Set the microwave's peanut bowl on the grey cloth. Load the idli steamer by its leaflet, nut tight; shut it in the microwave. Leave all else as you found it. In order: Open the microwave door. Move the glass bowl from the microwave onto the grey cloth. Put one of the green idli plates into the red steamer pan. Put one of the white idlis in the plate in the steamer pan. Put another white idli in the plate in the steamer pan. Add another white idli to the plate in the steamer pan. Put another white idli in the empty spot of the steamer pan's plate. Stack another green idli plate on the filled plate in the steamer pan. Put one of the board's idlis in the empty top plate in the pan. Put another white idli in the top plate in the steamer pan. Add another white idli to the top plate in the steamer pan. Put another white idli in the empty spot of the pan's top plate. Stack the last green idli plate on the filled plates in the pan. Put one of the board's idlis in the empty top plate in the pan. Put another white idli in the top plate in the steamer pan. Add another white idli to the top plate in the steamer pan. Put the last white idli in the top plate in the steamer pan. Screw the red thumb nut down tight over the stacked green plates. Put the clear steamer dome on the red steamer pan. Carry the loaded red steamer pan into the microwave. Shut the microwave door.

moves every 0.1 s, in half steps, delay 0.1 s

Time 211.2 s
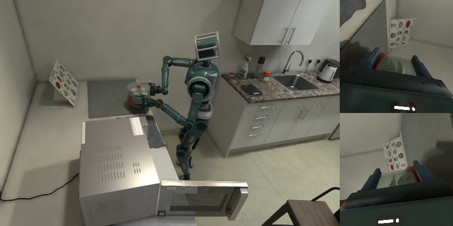C536 R466750683403510524512599503088e520702732 L455751629403511521490401508089e574775597

hold
R501490465
hold
hold
B499501503
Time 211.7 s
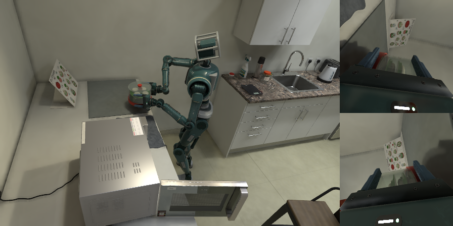C536 R467749683403510524511599503088e520701732 L456750628403511521490401508089e575775596

B497505512
B493509524
B488514536
B484518547
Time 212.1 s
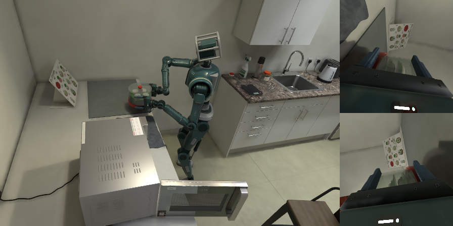C536 R468749671402510518511599504088e518701723 L461750616402511515490401507089e581775591

B480522556
B478525565
L506490532 B476527571
B474528576
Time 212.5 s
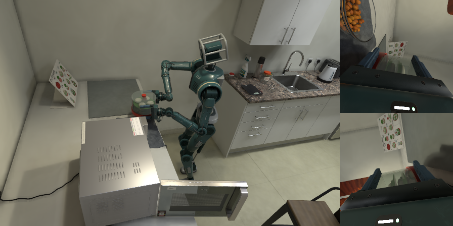C536 R475749640401510502510599505088e516701703 L477750584401511499489401506089e597775581

B473529578
B472530579
B473530578
B474528576
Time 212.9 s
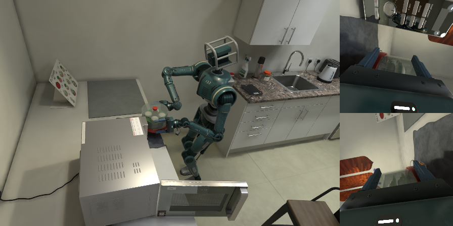C536 R494749598403510479509599508088e520701669 L509750544403511477488401503089e626775568

B476526571
B478524564
B481521555
B485518546
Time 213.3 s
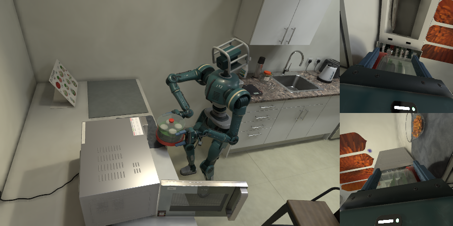C536 R518749566409510460507599509088e529701640 L544750516410511458488401500089e654775563

B489514535
B492509524
B496504512
hold
